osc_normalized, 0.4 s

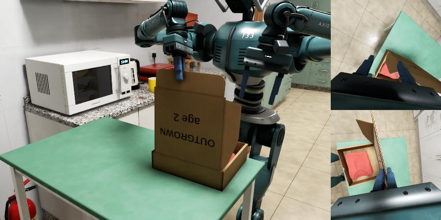R 505 57 346, 21 30 -93, 94 20 27, 8. L 465 290 322, 18 -10 -98, 42 -89 17, 66. Base. Camera 1154 627 528, -68 -66 -32, -70 71 0

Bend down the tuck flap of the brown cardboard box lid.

[-0.049, -0.007, -0.021, 0.062, -0.298, 0.009, 0.84, 0.000, 0.000, 0.000, 0.000, 0.000, 0.000, -0.19, 0.000, 0.000, 0.000]
